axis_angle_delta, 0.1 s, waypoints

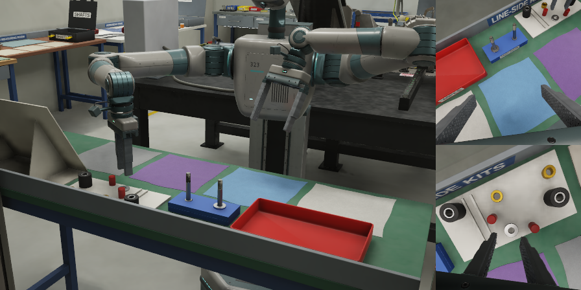R 650 -319 81, 0 0 -100, -64 -77 0, 46. L 482 86 226, 38 -24 -89, -53 -85 0, 128. Base. Camera 1837 371 645, -89 -30 -34, -32 95 1

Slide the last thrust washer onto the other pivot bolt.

right position: -0.1 -0.7 -3.4; rotation: -0.43 -0.29 0.86 0.1
